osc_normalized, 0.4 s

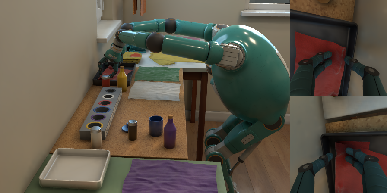R 736 -150 39, 42 2 -91, -90 -6 -42, 31, tips 0 -23 145, 12 26 148, -12 24 148. L 723 35 41, 42 3 -90, 90 7 43, 30, tips 0 23 146, 12 -25 147, -12 -24 147. Base. Camera 224 1875 663, 14 -92 -37, -99 -15 0

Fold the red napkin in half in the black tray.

[-0.158, 0.008, 0.112, -0.025, 0.241, 0.010, 0.55, 0.000, 0.000, 0.000, 0.000, -0.022, -0.008, 0.000, -0.015, -0.010, -0.116, 0.039, 0.116, -0.030, 0.247, -0.008, 0.55, 0.000, 0.000, 0.000, 0.000, 0.014, -0.003, 0.000, 0.008, -0.004, 0.000, 0.000, 0.000]
